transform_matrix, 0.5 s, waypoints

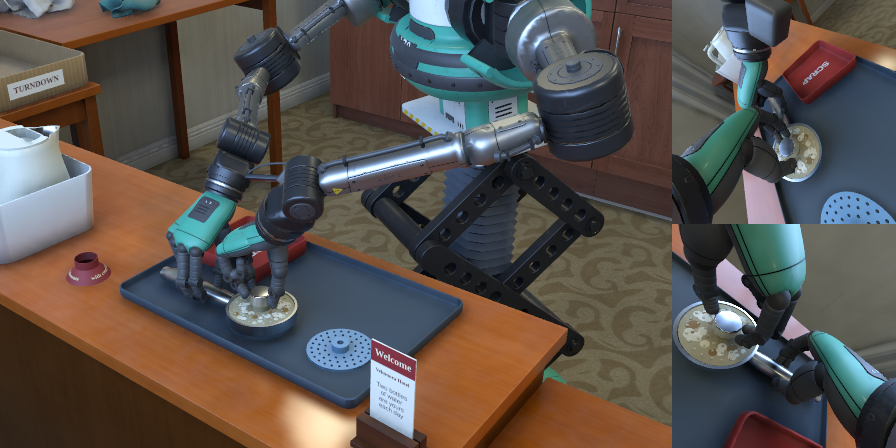R 523 160 25, 2 0 -100, 85 53 2, 19, tips 16 31 123, 25 65 124, 11 65 124, -10 42 56, -22 42 51. L 470 253 58, 0 1 -100, -45 89 1, 32, tips 15 -24 124, 24 -73 125, 6 -70 125, -10 -43 56, -22 -41 51. Base. Camera 725 1193 680, -32 -82 -47, -93 37 -1
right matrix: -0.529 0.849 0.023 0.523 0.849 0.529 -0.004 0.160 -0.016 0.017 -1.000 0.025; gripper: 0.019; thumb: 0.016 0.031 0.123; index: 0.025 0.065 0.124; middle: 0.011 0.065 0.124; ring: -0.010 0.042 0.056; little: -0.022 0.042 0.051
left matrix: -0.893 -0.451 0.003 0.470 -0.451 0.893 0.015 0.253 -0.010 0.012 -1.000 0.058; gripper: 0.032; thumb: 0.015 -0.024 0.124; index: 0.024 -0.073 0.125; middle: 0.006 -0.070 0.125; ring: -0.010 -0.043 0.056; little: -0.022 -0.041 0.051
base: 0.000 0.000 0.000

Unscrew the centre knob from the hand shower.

right matrix: -0.529 0.849 0.016 0.524 0.849 0.529 -0.011 0.159 -0.018 0.008 -1.000 0.013; gripper: 0.004; thumb: 0.022 0.075 0.099; index: 0.021 0.043 0.116; middle: 0.005 0.042 0.113; ring: -0.011 0.042 0.056
left matrix: -0.838 0.546 0.007 0.471 0.546 0.838 0.002 0.251 -0.005 0.006 -1.000 0.058; gripper: 0.040; thumb: 0.015 -0.020 0.124; index: 0.024 -0.075 0.125; middle: 0.006 -0.075 0.126; ring: -0.010 -0.039 0.064; little: -0.021 -0.040 0.058
